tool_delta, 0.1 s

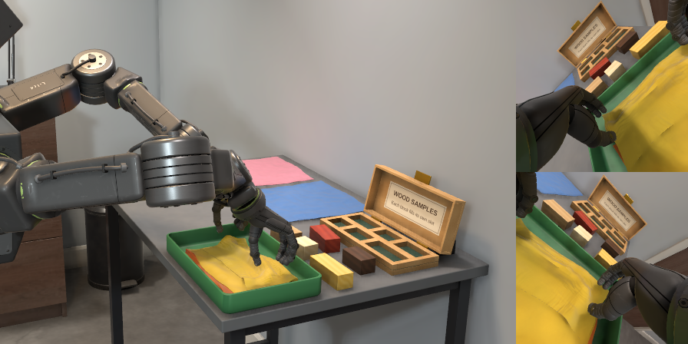R 30 553 1280, -2 100 -1, 90 2 43, 34, tips 13 16 104, 17 62 105, 4 63 105, -11 63 102, -23 64 92. L -48 553 1445, -3 100 -1, -90 -3 -43, 34, tips 12 -16 105, 17 -62 105, 3 -63 105, -10 -63 102, -23 -64 92. Base. Camera 1412, 0 29 96, 100 -2 0

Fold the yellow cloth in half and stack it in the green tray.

R500501487497500500500t500499500i500501500m500500500r500499500l500500500 L500499487503500501499t500501500i500500500m500500500r500501500l500500500 B500500500
